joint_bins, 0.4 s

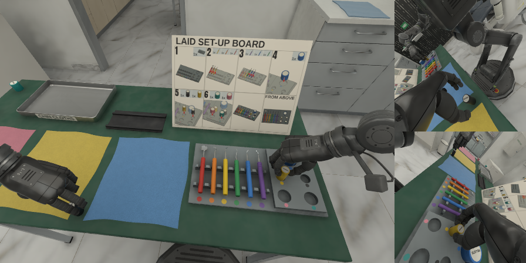R joints 45 69 -47 124 96 -65 -36, 341 -208 55, 0 0 -100, 18 98 0, 17, tips 15 29 124, 24 60 125, 6 62 126, -10 43 56, -22 42 51. L joints 79 106 -89 130 123 -72 -86, 196 341 70, 0 0 -100, 18 98 0, 58, tips 14 -10 125, 24 -83 125, 6 -83 125, -10 -40 66, -21 -39 60. Torso joints 283. Base. Head 6 49. Camera 91 8 517, 62 6 -78, 10 -100 0

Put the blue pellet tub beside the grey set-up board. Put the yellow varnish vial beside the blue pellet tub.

126 128 127 128 126 130 127 5 128 128 128 128 128 128 128 128 128 128 128 128 128 128 128 128 128 128 128 128 128 128 155 128 128 128 128 128 128 128 128 128 128 128 128 128 128 128 128 128 128 128 128 128
